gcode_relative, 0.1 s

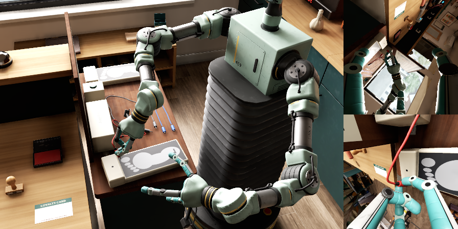R 671 16 118, 59 2 -81, -61 67 -43, 18, tips 0 28 100, 12 4 143, -10 1 141. L 630 285 231, 44 -85 -28, 86 30 42, 142, tips 0 82 147, 71 -41 147, -71 -41 147. Base. Camera 955 855 1122, -38 -62 -68, -87 50 3

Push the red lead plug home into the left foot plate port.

T1 G91 G1 X1.8 Y0.0 Z-1.2 A-4.0 B-2.4 C3.8 S3.5
